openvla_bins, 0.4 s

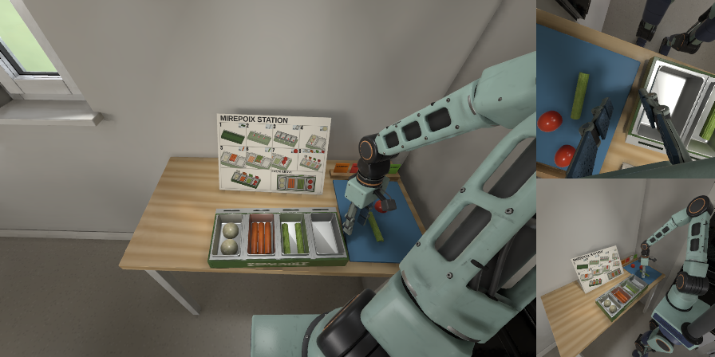R 272 140 701, 6 76 65, -84 39 -38, 50. Base. Camera 1579, 0 -67 -74

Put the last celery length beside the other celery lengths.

185 127 132 148 178 191 92 128 128 128
